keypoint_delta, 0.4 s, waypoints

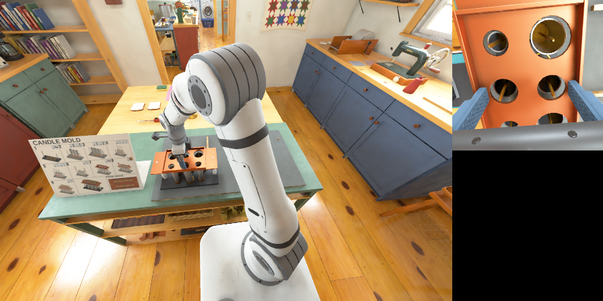R -195 566 444, 0 100 0, -11 0 99, 101. Base. Head -7 49. Camera 739, 0 75 66, 100 0 0

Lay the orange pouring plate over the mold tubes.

R500512500499500491499500508 B500500500 E501500
